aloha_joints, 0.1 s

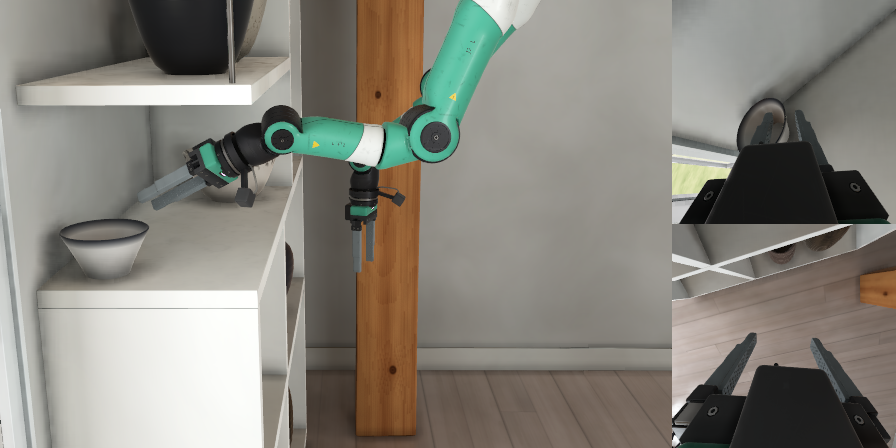R joints -3 30 25 0 -55 3, 354 -180 757, 0 0 -100, 0 -100 0, 80. L joints 30 15 86 20 -42 -55, 510 430 1022, 85 23 -47, -3 -88 -47, 32. Torso joints 412. Base. Camera -226 1542 1312, 34 -91 -25, -94 -35 0
[0.522, 0.270, 1.495, 0.345, -0.729, -0.955, 0.40, -0.053, 0.527, 0.432, 0.001, -0.958, 0.052, 1.00, 0.412, 0.000, 0.000, 0.000]

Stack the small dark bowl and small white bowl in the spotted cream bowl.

[0.532, 0.277, 1.488, 0.352, -0.739, -0.972, 0.40, -0.054, 0.527, 0.432, 0.000, -0.959, 0.054, 1.00, 0.412, 0.000, 0.000, 0.000]
